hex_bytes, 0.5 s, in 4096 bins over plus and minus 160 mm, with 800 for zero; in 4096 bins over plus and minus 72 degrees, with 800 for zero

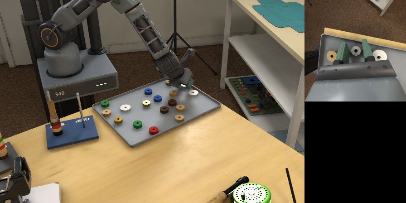R 105 701 1209, 39 76 52, 81 0 -59, 36. Base. Camera 729, -2 55 84, 100 4 0

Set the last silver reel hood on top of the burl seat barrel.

80180280080080E800C26800800800
